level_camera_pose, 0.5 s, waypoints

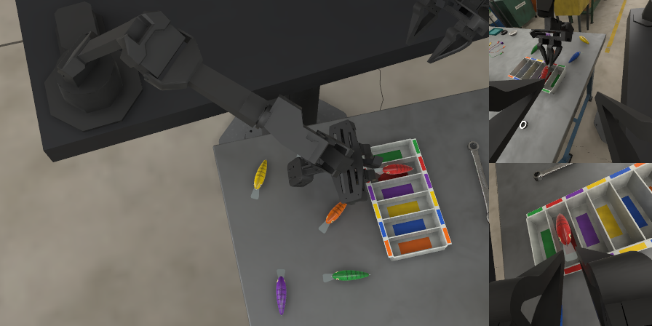R 179 1177 478, 58 81 11, 10 7 -99, 15. L 269 1056 671, -58 59 -56, -42 37 83, 66. Camera 1223, -5 92 39, 100 6 0
R545794369558581511510507401015 L567764418442559444458537583066

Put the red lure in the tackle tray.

R546798370557581511510507401014 L567764418442559444457537582066
